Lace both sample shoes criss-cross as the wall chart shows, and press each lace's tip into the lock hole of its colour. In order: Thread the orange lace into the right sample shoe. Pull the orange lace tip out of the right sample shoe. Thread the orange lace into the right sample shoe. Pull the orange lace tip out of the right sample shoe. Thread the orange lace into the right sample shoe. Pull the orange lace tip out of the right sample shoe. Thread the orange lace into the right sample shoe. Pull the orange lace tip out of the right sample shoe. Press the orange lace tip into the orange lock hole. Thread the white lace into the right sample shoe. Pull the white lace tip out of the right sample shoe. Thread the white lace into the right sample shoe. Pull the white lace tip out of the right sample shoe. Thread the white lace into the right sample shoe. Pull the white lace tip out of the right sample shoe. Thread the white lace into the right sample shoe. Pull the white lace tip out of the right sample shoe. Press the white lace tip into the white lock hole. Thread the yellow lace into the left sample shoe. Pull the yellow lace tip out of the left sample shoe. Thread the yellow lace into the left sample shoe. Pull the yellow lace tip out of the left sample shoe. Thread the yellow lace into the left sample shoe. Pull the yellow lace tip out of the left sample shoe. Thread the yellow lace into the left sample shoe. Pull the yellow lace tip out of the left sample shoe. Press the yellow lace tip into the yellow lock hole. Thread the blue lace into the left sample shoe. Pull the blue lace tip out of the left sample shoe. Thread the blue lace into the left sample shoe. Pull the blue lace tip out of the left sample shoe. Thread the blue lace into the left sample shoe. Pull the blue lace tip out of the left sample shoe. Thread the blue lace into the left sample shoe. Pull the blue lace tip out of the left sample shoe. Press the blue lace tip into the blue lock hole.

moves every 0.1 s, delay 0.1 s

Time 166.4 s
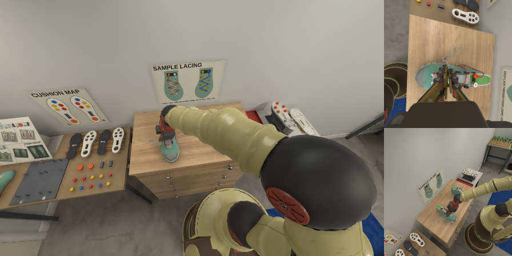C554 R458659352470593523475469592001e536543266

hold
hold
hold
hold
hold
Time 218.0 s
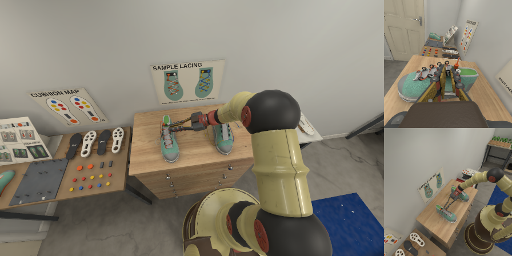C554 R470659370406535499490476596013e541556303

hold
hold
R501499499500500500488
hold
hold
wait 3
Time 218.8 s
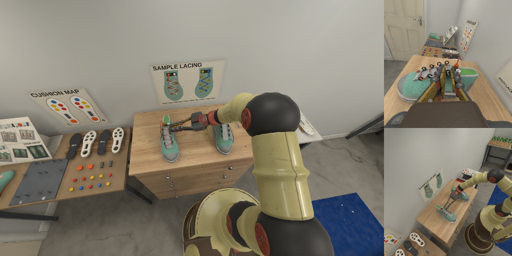C554 R470659370406535499490475596012e541557302

hold
hold
hold
hold
hold
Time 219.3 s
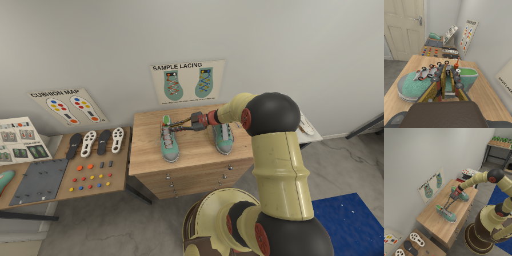C554 R470659370406535499490476596011e541557302

R502497499
R505496499
R509496500
R514495501
R521495502
R523495503
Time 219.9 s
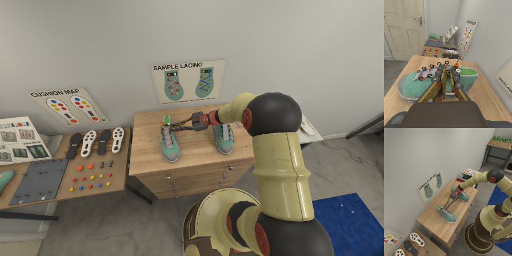C554 R473658370406535499490476596003e543556301

R513498503
hold
hold
hold
hold
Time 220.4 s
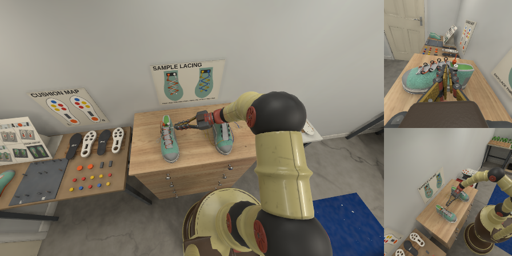C554 R477658371406535499490476596003e544556302

hold
hold
R501498499
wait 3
R510489502500500491500e498489483
R519478506500501482500e498478467
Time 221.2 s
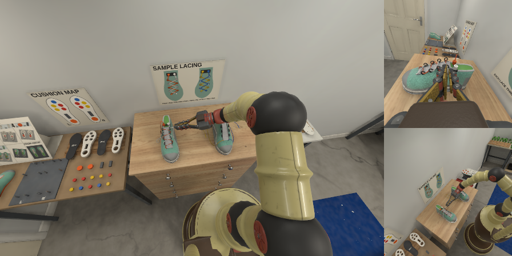C554 R477658371407536499490476597003e544555300

R525466508497505476500
R525461507492510475500
R520458505486516480500
R516457503482522485500
R513458500481526490500
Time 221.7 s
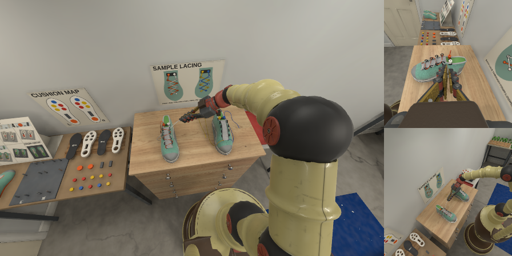C554 R487640374426567505500493600003e543540280

R512457499482527491500
R512458499483528493500
R512458499483529493500
R512458499485530494500
R512458499486531495500
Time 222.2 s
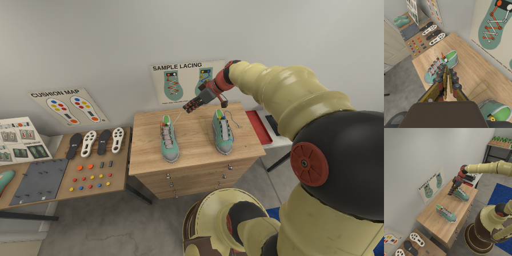C554 R493619374442580515549519585003e543532264

R512459499487532496500
R511459499488532497500
R511459499490532497500
R511461501492531498500
R507471510494525499500
